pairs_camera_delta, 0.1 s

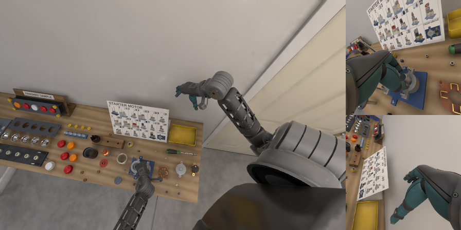R 66 -67 649, 0 43 90, -75 -60 28, 96, tips 15 -12 123, 21 106 124, 4 106 125, -13 107 122. L -174 349 876, -1 40 92, 48 81 -35, 9, tips 15 -31 124, 15 -65 125, 7 -45 62, -10 -43 55. Base. Camera 1026, 0 -43 -90

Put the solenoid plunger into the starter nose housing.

L: position x=+0 y=+0 z=+1 grip=+2 thumb thumb_x=+0 thumb_y=+2 thumb_z=+0 index index_x=+0 index_y=-2 index_z=+0 middle middle_x=+0 middle_y=+0 middle_z=+0 ring ring_x=+0 ring_y=+0 ring_z=+0 | base forward=+0 left=+0 turn_left=+0.0
